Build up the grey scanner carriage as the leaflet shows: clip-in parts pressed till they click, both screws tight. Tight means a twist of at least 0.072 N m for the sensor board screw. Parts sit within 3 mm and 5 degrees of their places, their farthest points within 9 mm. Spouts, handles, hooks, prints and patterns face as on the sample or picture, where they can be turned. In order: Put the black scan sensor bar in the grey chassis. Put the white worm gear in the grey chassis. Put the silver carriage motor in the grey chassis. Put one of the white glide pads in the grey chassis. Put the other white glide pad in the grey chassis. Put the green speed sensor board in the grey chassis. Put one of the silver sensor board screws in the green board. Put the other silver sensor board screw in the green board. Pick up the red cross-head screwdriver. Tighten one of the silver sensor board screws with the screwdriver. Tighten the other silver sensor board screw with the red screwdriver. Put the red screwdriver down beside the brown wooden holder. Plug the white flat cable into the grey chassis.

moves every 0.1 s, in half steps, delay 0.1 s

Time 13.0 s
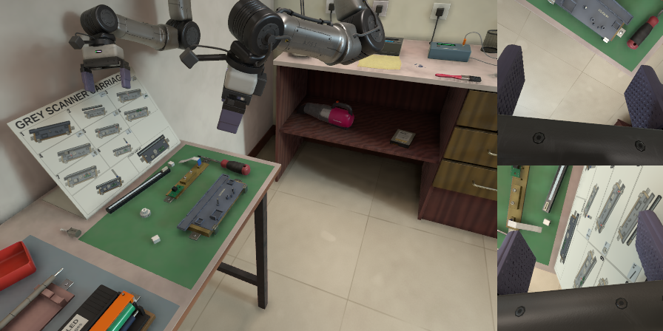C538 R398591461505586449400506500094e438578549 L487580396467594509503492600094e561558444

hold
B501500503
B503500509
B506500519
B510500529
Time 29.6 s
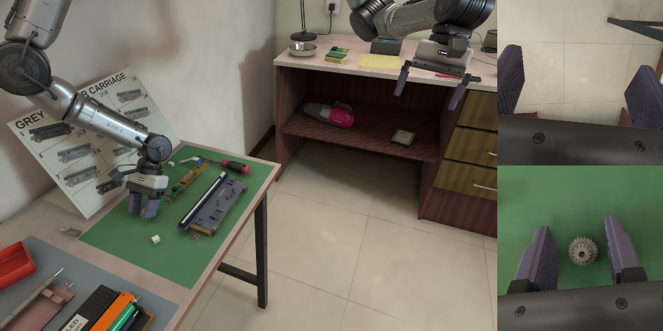C538 R422655402476582448410500543044e384555407 L588580403476594477416492554094e586558491

R500500500500500500463
hold
hold
hold
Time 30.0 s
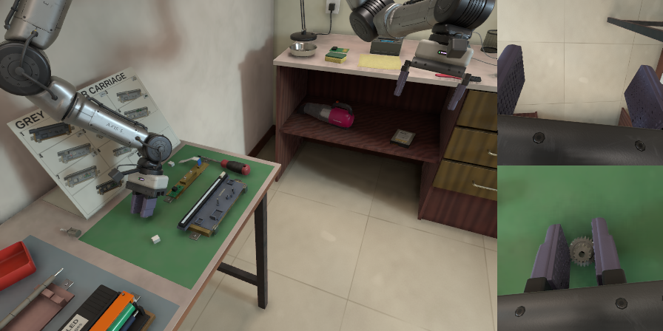C538 R422655402476582448410500543023e384555407 L588580403476594477416492554094e586558491

R502488502500498500500
R502468502502494500500
R518452500504482499500
R546446500506466499500
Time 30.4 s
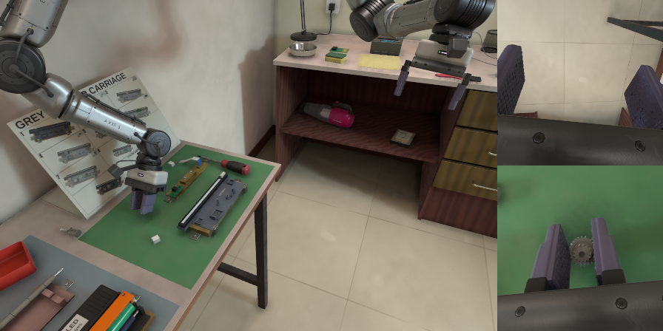C538 R422651402477582448408500540023e383553406 L588580403476594477416492554094e586558491

R577452502508454499500
R594464506508448499500
R604474507504444499500
R608482506502444498500
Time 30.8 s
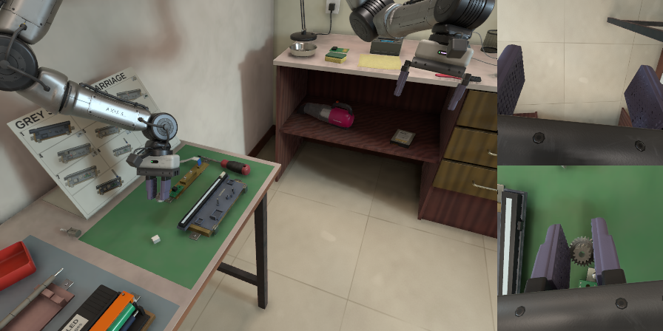C538 R439642403496585448400499507023e383550400 L588580403476594477416492554094e586558491

R608490506499444496500
R608494506497444496500e555516475
R602500507496446497500
R594504506494452497500
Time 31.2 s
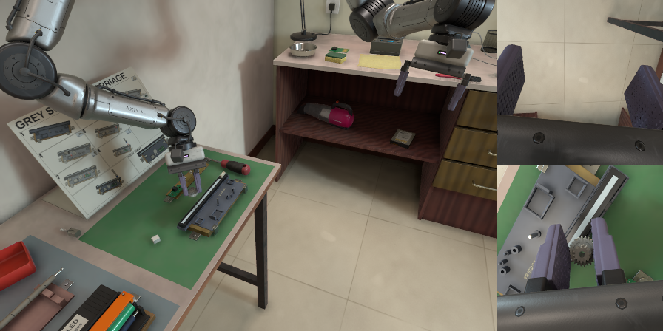C538 R461639404519584450406501467023e393553396 L588580403476594477416492554094e586558491

R571512505494462499500
R545520504496474499500
R522520501498486498500
hold
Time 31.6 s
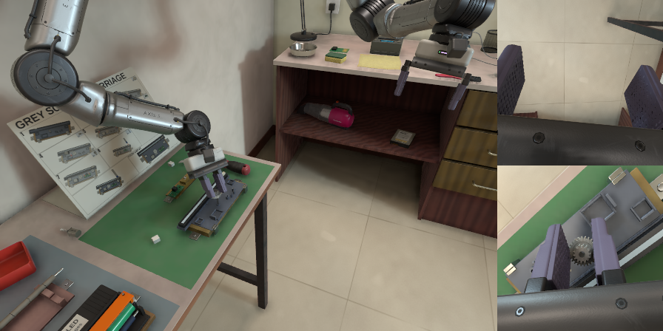C538 R475642405532582453417500444023e402556393 L588580403476594477416492554094e586558491

hold
R500500500500500500500
hold
R500502502
R500504500
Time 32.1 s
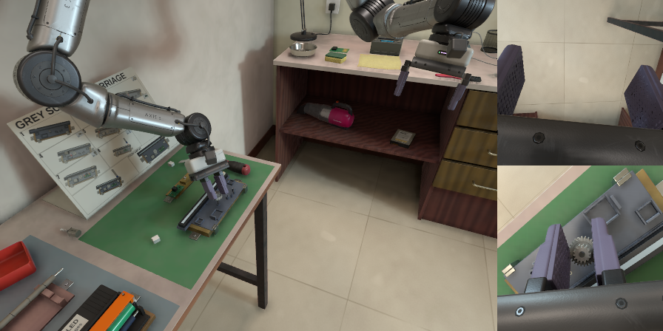C538 R475643405532582453418500443023e403557394 L588580403476594477416492554094e586558491

R500508500
R500508500
R500508500
R500506500
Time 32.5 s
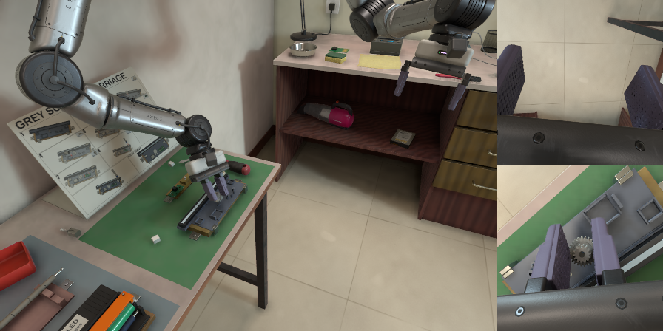C538 R475645405533582453418500443023e404557394 L588580403476594477416492554094e586558491

R500506500
hold
hold
hold
R500508500
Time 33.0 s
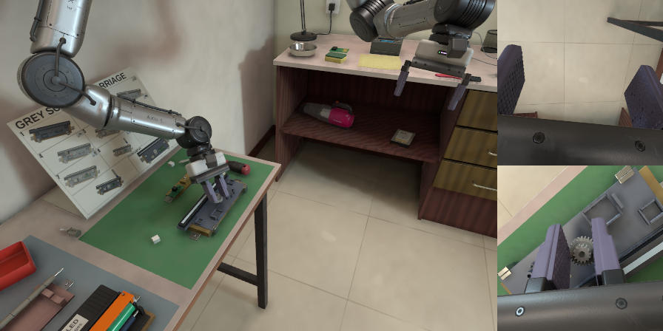C538 R475646405532582453418500443023e404558394 L588580403476594477416492554094e586558491

R500514500
R500518502
R500514502500500500510
R500510500500500500509
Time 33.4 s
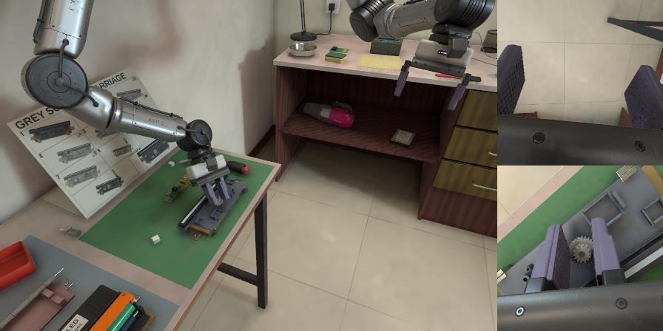C538 R475649405532582453418500443023e405559395 L588580403476594477416492554094e586558491

hold
hold
hold
hold
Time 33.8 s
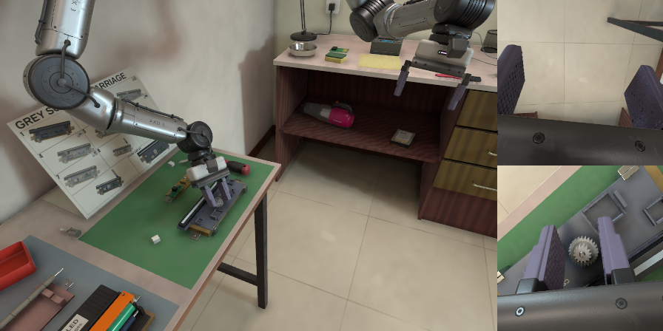C538 R475649405533582453418500443032e405559396 L588580403476594477416492554094e586558491

R498496500
R494480499500498500500
R483462496502496502500
R454464490505490507500
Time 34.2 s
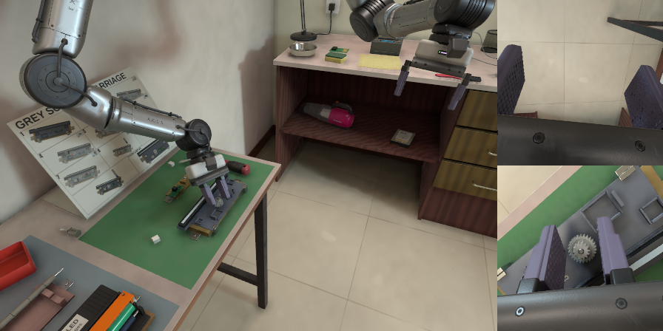C538 R474647405533582453418500443032e404558395 L588580403476594477416492554094e586558491

R423476482506486511506
R403488480506482515500
R396494479508480515500e442438471
R396496477508480513500e446438473
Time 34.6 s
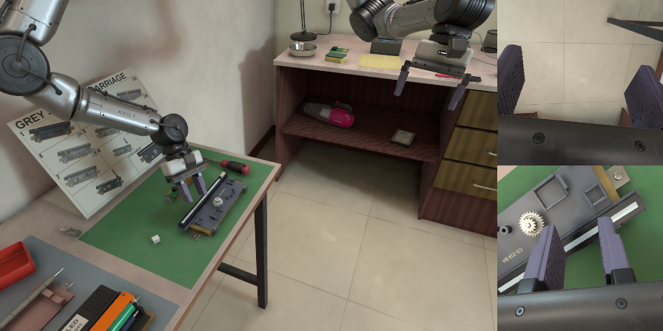C538 R458642402530587461425496434037e393549390 L588580403476594477416492554094e586558491

R394498477508480513500
R394500479508480513500
R394502479510480513500
R396504479510480513500
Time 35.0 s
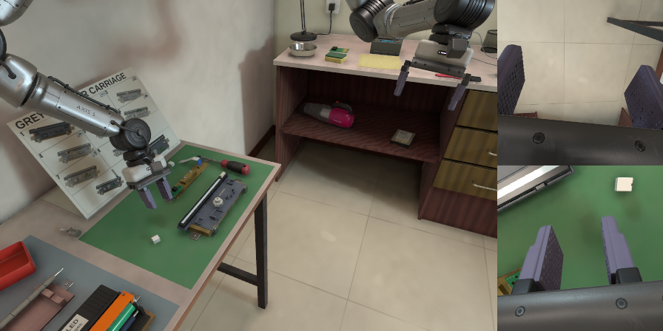C538 R436642397527592470436494423038e382536385 L588580403476594477416492554094e586558491

R394504477510478513500
R394506477509478511500
R394506477509480511500
R394508479509480511500
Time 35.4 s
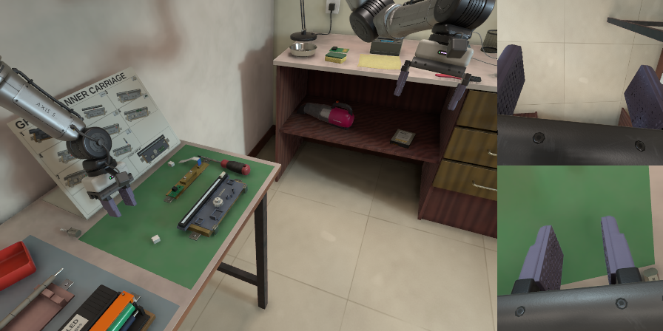C538 R413643393523595481449495414038e373525385 L588580403476594477416492554094e586558491

R396510479509478511500
R403512482509480509500
R415514485509482507500
R436516488507486505500
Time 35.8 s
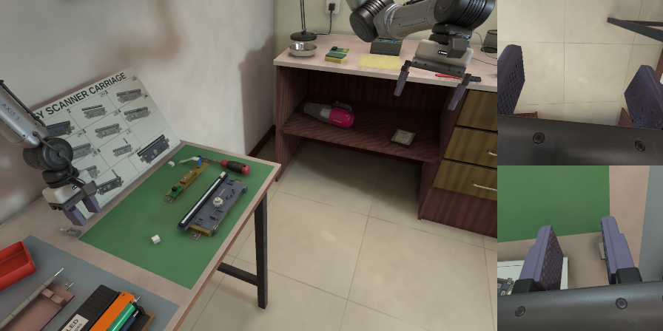C538 R392645389518598490463498407038e368520387 L588580403476594477416492554094e586558491

R456516490504490503500
R479512495
R494504499500498502500
R500500500
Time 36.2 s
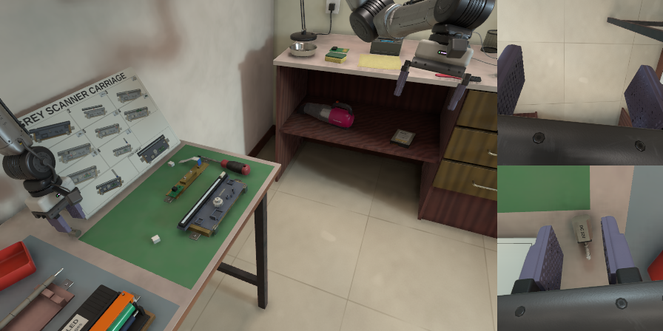C538 R384648388517598495469500405038e366521390 L588580403476594477416492554094e586558491

R502500498500500500500
hold
hold
R500518502
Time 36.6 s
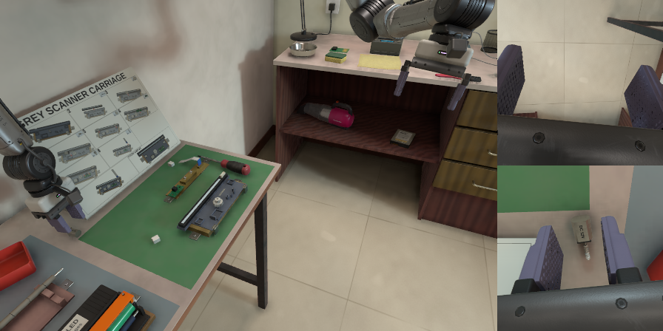C538 R384648388517598495469500405038e367521389 L588580403476594477416492554094e586558491

R498536502
R499544504500498500500
R498536500
R500522498
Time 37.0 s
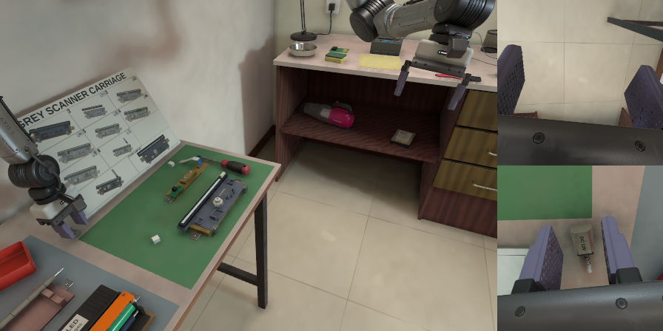C538 R384654388517598495470500405038e368527392 L588580403476594477416492554094e586558491

hold
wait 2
R500498500500500500462
hold
R500500500
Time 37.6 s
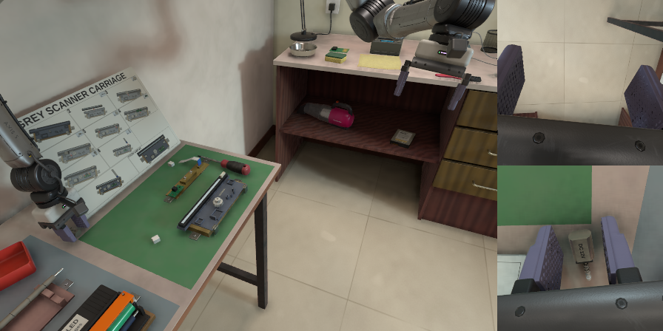C538 R384656388517598495470500405038e368529394 L588580403476594477416492554094e586558491

hold
hold
hold
hold
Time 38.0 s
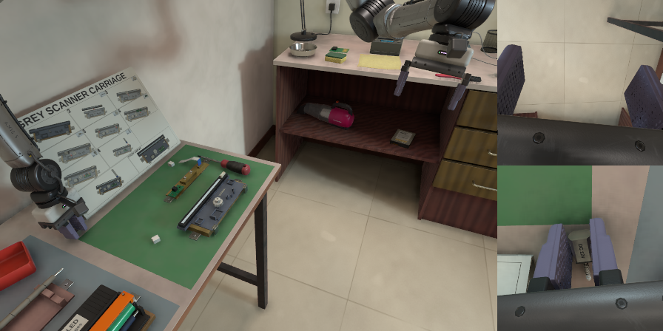C538 R384656388517598495470500405019e368529394 L588580403476594477416492554094e586558491

hold
R502488500500502500500
R506468499500508500500
R524456499502518502500
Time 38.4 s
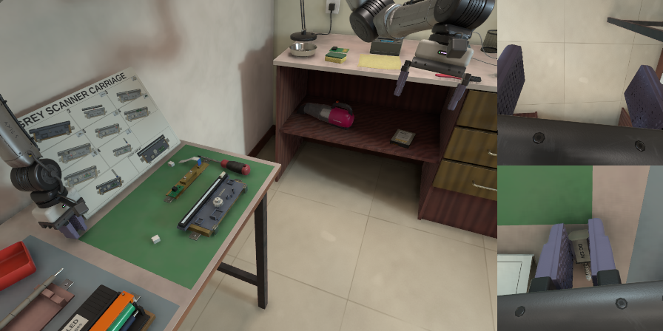C538 R384655388517598495469500405018e368528393 L588580403476594477416492554094e586558491

R551458503502532502500
R574468509504542503500
R588476513504550503500
R598480511504554503500e537504471
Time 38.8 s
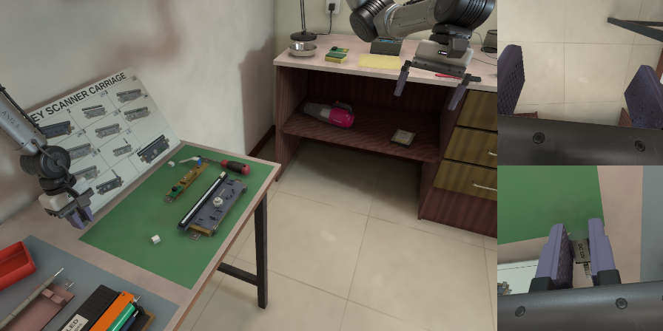C538 R393647388514599493450501413018e372521383 L588580403476594477416492554094e586558491

R605486513503558504500
R605490513503558504500
R606492510502558502500
R604492509500556502500
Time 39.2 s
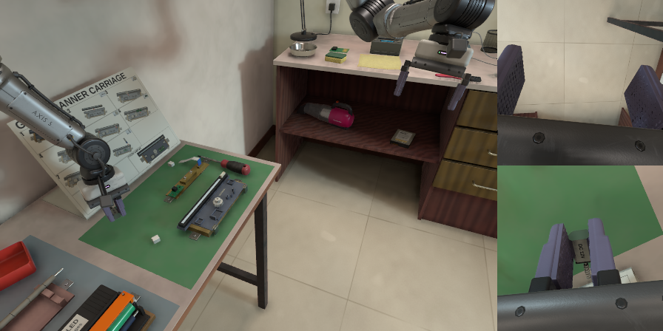C538 R415644391508599491420501441018e380524378 L588580403476594477416492554094e586558491

R604496511498556502500
R606498512498556502500
R606500512498556500500
R604500511496556501500
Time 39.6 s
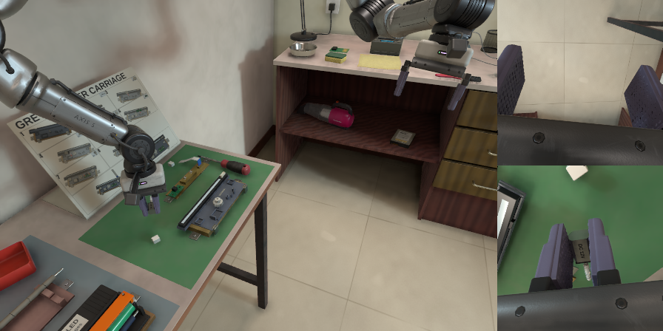C538 R437643392502599488402499478018e391532376 L588580403476594477416492554094e586558491

R604502511496556501500
R602504511496556499500
R594508510494552499500
R578512508494544501500e565542516
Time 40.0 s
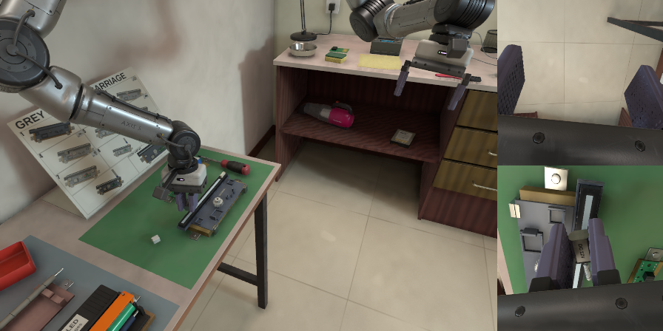C538 R459643394496599486402499519018e404543378 L588580403476594477416492554094e586558491

R557518505496530501500
R534518502498518498500
R512512502
R500504502500502500500
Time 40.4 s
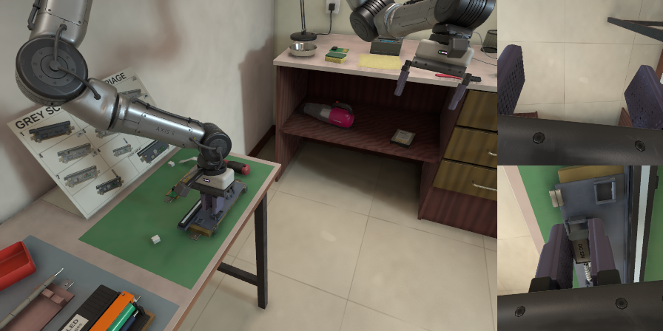C538 R472646395493599485410500543018e414550381 L588580403476594477416492554094e586558491

hold
hold
R500500500
hold
R500508500
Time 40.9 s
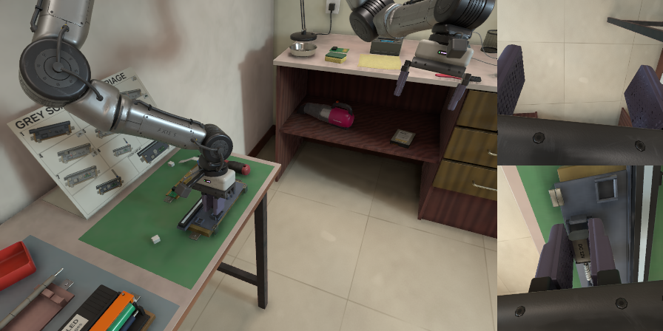C538 R472647396492599485410500543018e415551382 L588580403476594477416492554094e586558491

R500520498
R500520500
R502512500
R502508500
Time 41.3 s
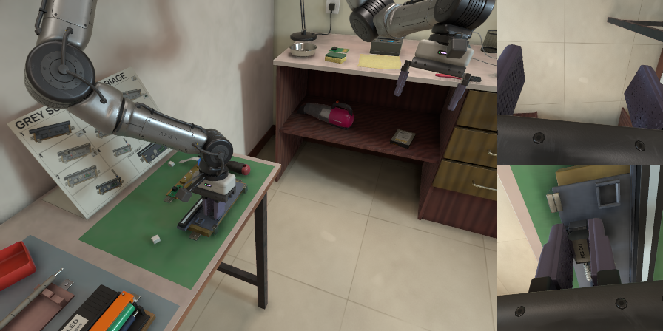C538 R472650396492599485410500543018e416552383 L588580403476594477416492554094e586558491

R500506500
R500504500
R500502500
hold
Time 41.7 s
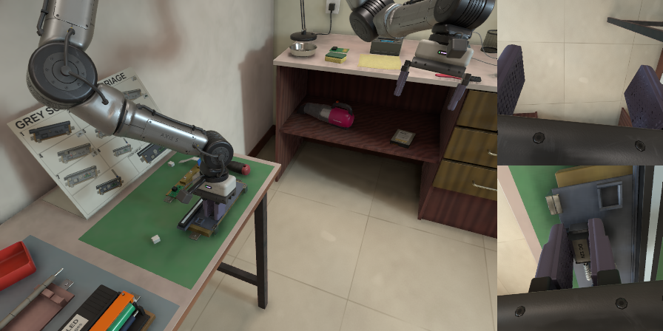C538 R472651395492599485410500543018e416553383 L588580403476594477416492554094e586558491

hold
R500506500
R500512500
R498520502
R498530502
hold
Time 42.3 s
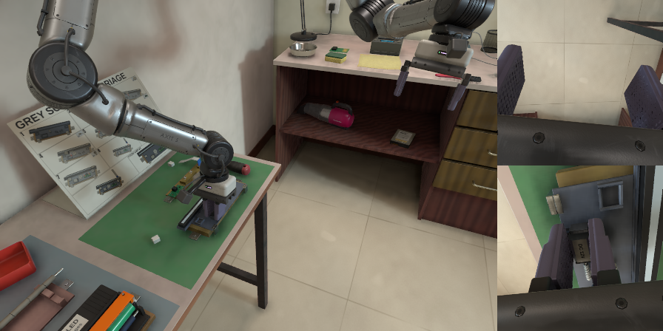C538 R472651395492599485410500543018e417553383 L588580403476594477416492554094e586558491

R498530502
hold
hold
R500516502
R500504500500502500512
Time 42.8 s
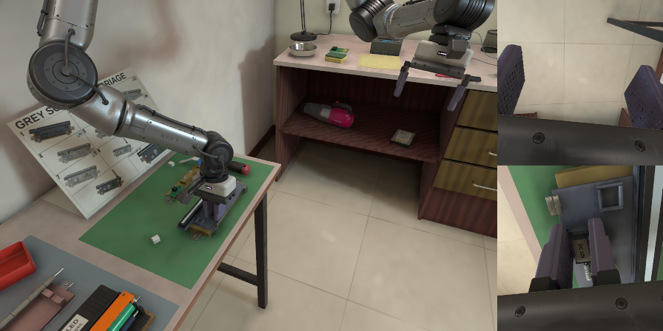C538 R472651395492599485410500543018e417553384 L588581402476594477416492554094e586558491

R500502500
hold
R502500500
R508496497
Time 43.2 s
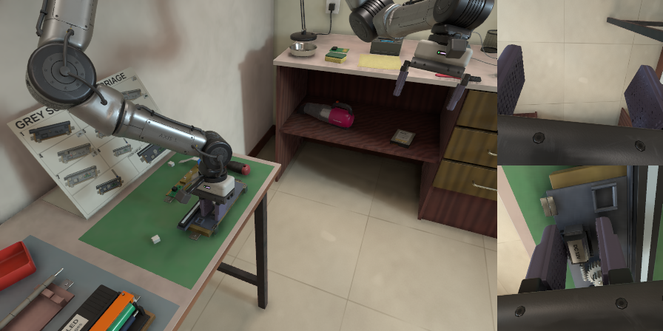C538 R471651396492599485410499544030e416553383 L588581403476594477416492554094e586558491

R503480496500502498500
R485462496501506496500
R459460483507514493500
R434472470511520489503
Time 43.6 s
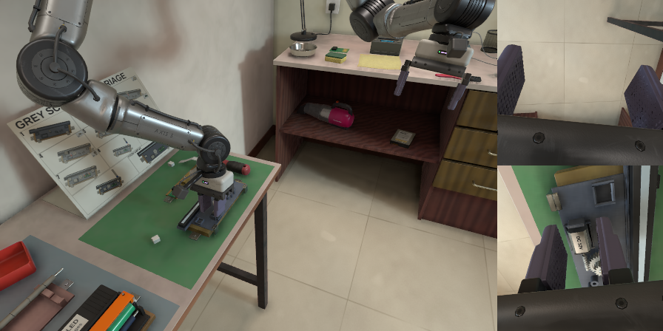C538 R470646395494599486412501547030e413551382 L588580403476594477416492554094e586558491

R414486461514526486500
R408496460514528486500
R408504460517528488500
R410508461517526488500e441454496
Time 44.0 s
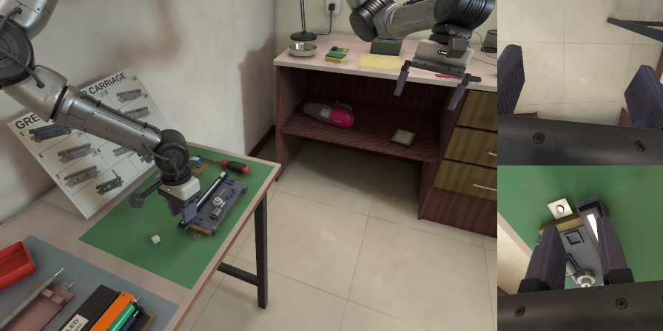C538 R453643387502600496422504563033e396541380 L588580403476594477416492554094e586558491

R414512463515524490500
R425516467513522492500
R447520477511518494500
R466522484509514495500
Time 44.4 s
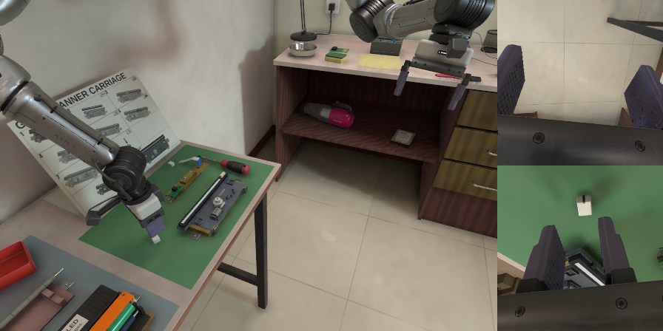C538 R436646380509599506434501575033e386533380 L588580403476594477416492554094e586558491

R485514492
hold
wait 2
R500500500
R500510500
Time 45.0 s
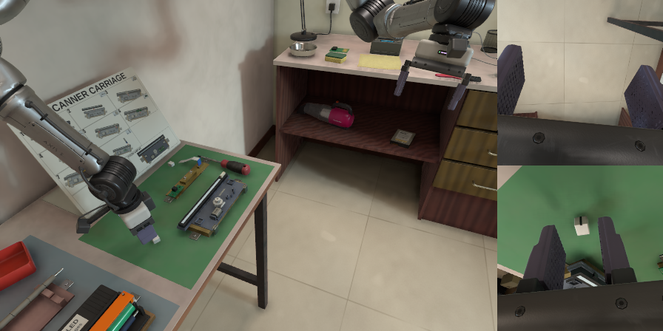C538 R432649379511599508438500578033e385533380 L588580403476594477416492554094e586558491

R500530500
R500542502
R500540502
R500528500
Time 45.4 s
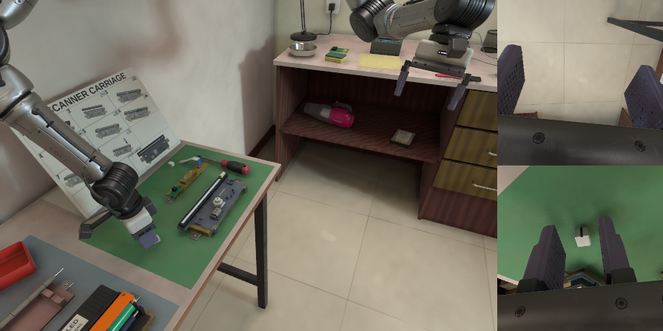C538 R433654379511599509438500578033e388536381 L588580403476594477416492554094e586558491

R500514498
hold
hold
hold
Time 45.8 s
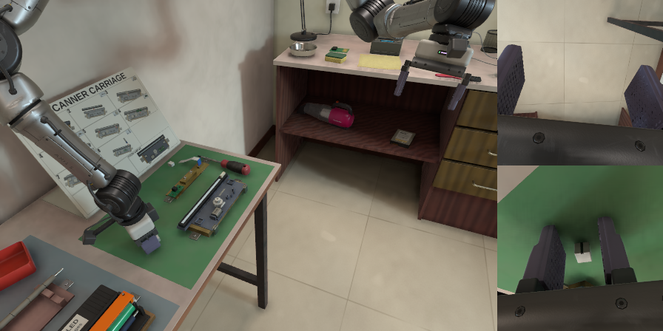C538 R433658379511599508438500578033e391539382 L588580403476594477416492554094e586558491

R500500500500500500467
hold
hold
hold
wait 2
